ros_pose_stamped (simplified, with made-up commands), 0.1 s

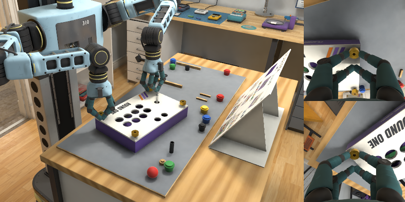R 407 -157 85, 7 -5 -100, 62 79 0, 16, tips 18 -16 129, 19 17 130, -19 5 126, -19 -5 127. L 421 122 83, 8 -1 -100, 6 100 -1, 16, tips 19 15 129, 19 -17 130, -19 -5 126, -19 4 126. Base. Camera 1082 -743 679, -52 68 -52, 78 63 3
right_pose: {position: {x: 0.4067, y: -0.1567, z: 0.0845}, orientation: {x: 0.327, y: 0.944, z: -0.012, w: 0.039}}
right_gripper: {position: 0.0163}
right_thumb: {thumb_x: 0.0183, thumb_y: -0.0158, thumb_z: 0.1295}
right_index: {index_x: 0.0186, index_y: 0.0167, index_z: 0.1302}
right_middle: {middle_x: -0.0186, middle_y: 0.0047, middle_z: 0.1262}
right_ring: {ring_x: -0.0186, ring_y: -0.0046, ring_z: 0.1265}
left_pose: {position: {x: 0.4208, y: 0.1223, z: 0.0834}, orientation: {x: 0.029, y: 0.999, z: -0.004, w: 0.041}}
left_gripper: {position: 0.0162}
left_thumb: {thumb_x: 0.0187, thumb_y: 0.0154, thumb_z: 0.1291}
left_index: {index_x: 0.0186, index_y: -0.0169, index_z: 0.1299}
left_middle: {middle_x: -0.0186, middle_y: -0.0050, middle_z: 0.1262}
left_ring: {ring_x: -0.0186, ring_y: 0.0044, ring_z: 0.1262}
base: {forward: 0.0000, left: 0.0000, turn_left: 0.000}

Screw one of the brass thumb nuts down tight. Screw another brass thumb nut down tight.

right_pose: {position: {x: 0.3994, y: -0.1617, z: 0.0850}, orientation: {x: 0.562, y: 0.826, z: -0.022, w: 0.035}}
right_gripper: {position: 0.0015}
right_thumb: {thumb_x: 0.0184, thumb_y: 0.0148, thumb_z: 0.1118}
right_index: {index_x: 0.0186, index_y: -0.0271, index_z: 0.0972}
right_middle: {middle_x: -0.0186, middle_y: -0.0269, middle_z: 0.1003}
right_ring: {ring_x: -0.0186, ring_y: 0.0282, ring_z: 0.0997}
left_pose: {position: {x: 0.4174, y: 0.1130, z: 0.0839}, orientation: {x: 0.287, y: 0.957, z: -0.014, w: 0.040}}
left_gripper: {position: 0.0016}
left_thumb: {thumb_x: 0.0186, thumb_y: -0.0133, thumb_z: 0.1119}
left_index: {index_x: 0.0186, index_y: 0.0266, index_z: 0.0981}
left_middle: {middle_x: -0.0186, middle_y: 0.0267, middle_z: 0.1000}
left_ring: {ring_x: -0.0186, ring_y: -0.0273, ring_z: 0.0999}
base: {forward: 0.0000, left: 0.0001, turn_left: 0.000}
